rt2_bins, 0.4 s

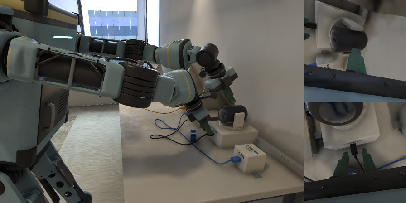R 639 20 61, 50 6 -86, 9 -100 -1, 32. L 734 29 184, 54 -3 -84, 84 16 52, 0. Base. Camera 351 -664 417, 9 95 -31, 100 -9 -1

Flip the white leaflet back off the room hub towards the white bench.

0 122 127 171 125 129 127 181 115 129 189 128 128 128 255 128 128 128
